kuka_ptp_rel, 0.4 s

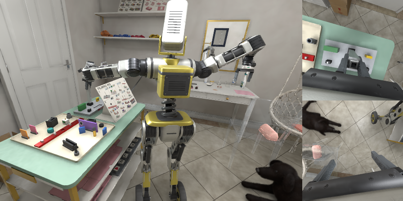R joints 29 129 -54 84 -54 78 143, 192 -649 339, 0 0 -100, 0 100 0, 110. L joints 50 71 -41 65 -118 86 55, 441 624 192, 9 24 -97, 92 -39 -1, 26. Torso joints 444. Base. Camera -782 228 560, 92 -13 -37, -13 -99 4

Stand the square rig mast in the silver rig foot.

L: PTP_REL {A1 -0.95, A2 -0.42, A3 -0.25, A4 -0.63, A5 0.00, A6 -1.39, A7 0.08}
L: GRIP(0.0)
